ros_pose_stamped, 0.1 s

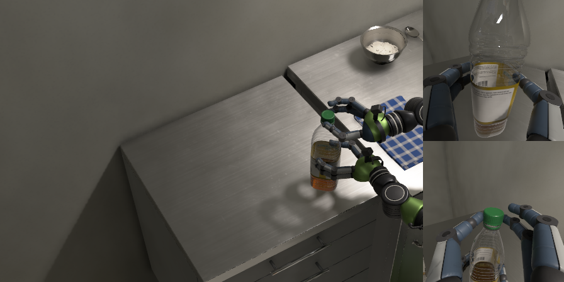R 593 -89 270, 100 -3 3, -3 -97 24, 35, tips 0 -25 145, 12 33 147, -12 21 151. L 595 -88 126, 97 -23 0, -23 -97 -1, 68, tips 0 42 145, 12 -43 147, -12 -43 147. Camera 406 1217 1609, 26 -63 -73, -95 -29 -8
right_pose: {position: {x: 0.5929, y: -0.0890, z: 0.2701}, orientation: {x: 0.691, y: 0.073, z: 0.713, w: 0.095}}
right_gripper: {position: 0.0349}
right_thumb: {thumb_x: 0.0000, thumb_y: -0.0250, thumb_z: 0.1451}
right_index: {index_x: 0.0115, index_y: 0.0334, index_z: 0.1466}
right_middle: {middle_x: -0.0115, middle_y: 0.0205, middle_z: 0.1506}
left_pose: {position: {x: 0.5953, y: -0.0879, z: 0.1262}, orientation: {x: 0.701, y: -0.085, z: 0.703, w: 0.081}}
left_gripper: {position: 0.0680}
left_thumb: {thumb_x: 0.0000, thumb_y: 0.0424, thumb_z: 0.1449}
left_index: {index_x: 0.0115, index_y: -0.0427, index_z: 0.1466}
left_middle: {middle_x: -0.0115, middle_y: -0.0427, middle_z: 0.1465}

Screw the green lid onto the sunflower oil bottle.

right_pose: {position: {x: 0.5928, y: -0.0887, z: 0.2684}, orientation: {x: 0.695, y: 0.029, z: 0.705, w: 0.140}}
right_gripper: {position: 0.0199}
right_thumb: {thumb_x: 0.0000, thumb_y: -0.0152, thumb_z: 0.1427}
right_index: {index_x: 0.0115, index_y: 0.0336, index_z: 0.1468}
right_middle: {middle_x: -0.0115, middle_y: 0.0028, middle_z: 0.1450}
left_pose: {position: {x: 0.5952, y: -0.0875, z: 0.1248}, orientation: {x: 0.702, y: -0.084, z: 0.702, w: 0.081}}
left_gripper: {position: 0.0533}
left_thumb: {thumb_x: 0.0000, thumb_y: 0.0231, thumb_z: 0.1423}
left_index: {index_x: 0.0115, index_y: -0.0254, index_z: 0.1445}
left_middle: {middle_x: -0.0115, middle_y: -0.0275, middle_z: 0.1447}
